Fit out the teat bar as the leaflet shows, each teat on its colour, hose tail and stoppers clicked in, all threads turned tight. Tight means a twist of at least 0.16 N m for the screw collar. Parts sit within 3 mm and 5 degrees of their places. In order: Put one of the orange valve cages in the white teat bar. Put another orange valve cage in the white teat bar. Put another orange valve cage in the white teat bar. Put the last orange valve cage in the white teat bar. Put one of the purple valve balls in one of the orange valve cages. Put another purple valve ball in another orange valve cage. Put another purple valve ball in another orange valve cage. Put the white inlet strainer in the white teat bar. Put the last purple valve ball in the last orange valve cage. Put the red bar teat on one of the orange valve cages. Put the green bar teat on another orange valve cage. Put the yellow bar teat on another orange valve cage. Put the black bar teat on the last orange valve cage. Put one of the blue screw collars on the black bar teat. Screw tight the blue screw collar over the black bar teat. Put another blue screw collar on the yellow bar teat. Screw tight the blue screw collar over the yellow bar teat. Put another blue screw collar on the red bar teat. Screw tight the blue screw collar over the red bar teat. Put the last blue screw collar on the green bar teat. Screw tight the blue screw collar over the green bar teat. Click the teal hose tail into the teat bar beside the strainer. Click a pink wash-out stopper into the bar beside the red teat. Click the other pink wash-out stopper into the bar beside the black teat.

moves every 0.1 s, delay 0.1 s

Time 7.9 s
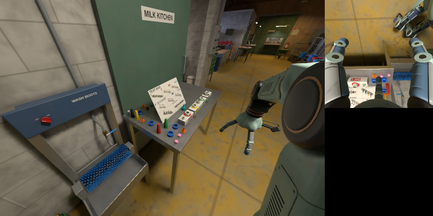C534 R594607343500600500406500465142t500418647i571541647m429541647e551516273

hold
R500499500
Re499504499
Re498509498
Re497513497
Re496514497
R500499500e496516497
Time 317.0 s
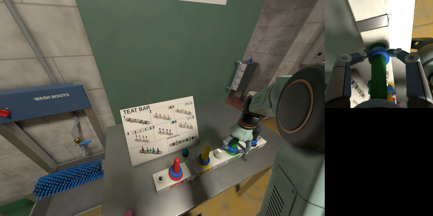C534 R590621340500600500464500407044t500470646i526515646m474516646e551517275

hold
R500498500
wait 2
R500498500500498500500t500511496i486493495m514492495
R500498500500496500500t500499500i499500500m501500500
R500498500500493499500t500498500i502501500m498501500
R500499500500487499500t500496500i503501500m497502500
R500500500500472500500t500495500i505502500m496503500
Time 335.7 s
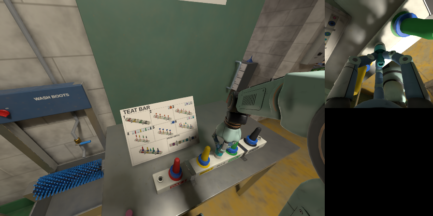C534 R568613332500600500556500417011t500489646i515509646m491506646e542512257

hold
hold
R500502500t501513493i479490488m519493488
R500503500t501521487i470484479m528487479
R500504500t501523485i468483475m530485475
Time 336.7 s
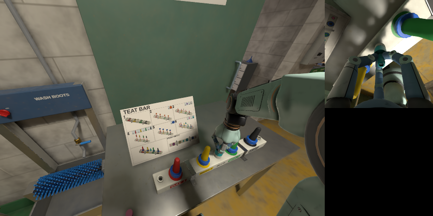C534 R568614332500600500556500417008t500491645i515509645m492505645e542512258

R500514500
R500514499
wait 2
R500511500
R500507500
R500504500
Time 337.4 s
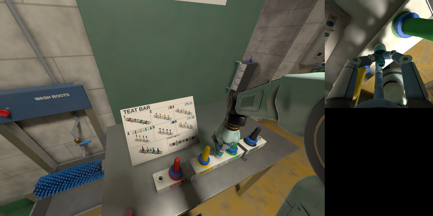C534 R568614332501600500556500417008t500491644i515509645m492505644e542513258

R500501500
R500500500
R500499500
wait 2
Rt500512494i483491491m516491490
Rt500500499i499500500m501500500
Rt500498500i502501500m498501500
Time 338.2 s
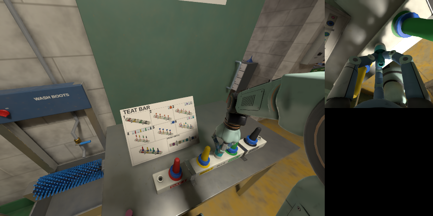C534 R567613332500600500556500417009t500490645i516509646m492505646e542513258

R500501501t500496500i503502500m497502500
Rt500488500i508505500m489506500
Rt500483501i514508500m482510500
Ri509505501m486508501
Ri501501501m493504501
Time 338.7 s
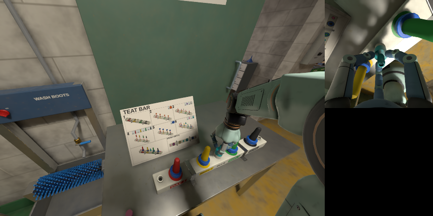C534 R567614332500600500556500417038t500474646i527515646m478513646e542513258

hold
hold
hold
hold
R500496500
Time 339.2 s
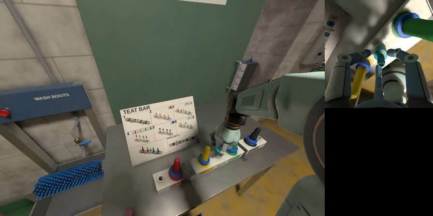C534 R567614332500600500556500417043t500471646i526515647m474515647e542513258

R500489499
R499479499
R497469500
R487465501500498500500
R472466500500494500500
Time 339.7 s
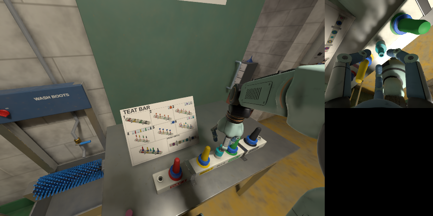C534 R565601332500600500557500418043t500471646i526515647m474515647e541512253

R460471499500492500500
R453479498500490500500
R450486496499489501500
R448489492499488501500
R450492486500487501500
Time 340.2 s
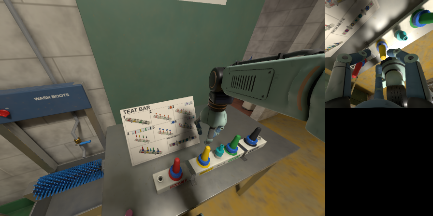C534 R540590330501600500571499430043t500471646i526515647m474515647e544511244

R453495478500485501500
R457499469500484501500
R463503463499484501500
R465505459499483501500
R466508460499483501500
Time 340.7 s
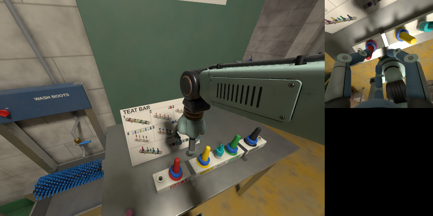C534 R518589313501600500588499453043t500471646i526515647m474515647e555511235

R463511462499483501500
R461514468499484501500
R457517471499485501500
R456520473499486501500
R456522475499486501500
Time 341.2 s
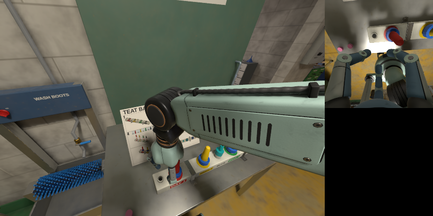C534 R497596295501600500598499481043t500471646i526515647m474515647e563512244

R458525477499487501500
R459530477499487501500
R461533477499487501500
R465535479500488501500
R468538480500489501500
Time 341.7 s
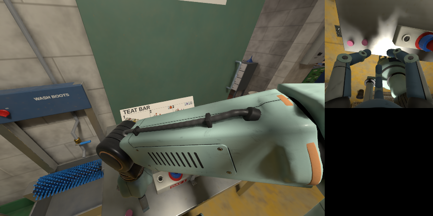C534 R476612283501600500600499505043t500471646i526515647m474515647e550512258

R474539483499491501500
R481538487499493501500
R489530493
R495521496500498501500
R499512498
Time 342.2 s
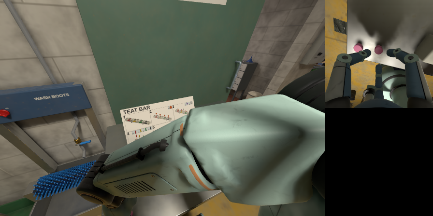C534 R467630277500600500599500515043t500471646i526515647m474515647e535514263

R500505499
hold
hold
hold
R500506502t500505500i495497500m505497500
R500511503
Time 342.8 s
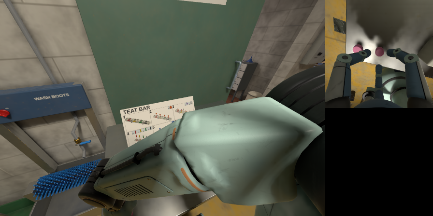C534 R467631277500600500599500515041t500472646i525514647m475514647e534515263

R500513502t500505500i495497500m505497500
R500513501t500505500i495497499m505497499
R500510500t500505500i495497499m505497499
R500506500t500505500i495497500m505497500
Rt500505500i496498500m504498500
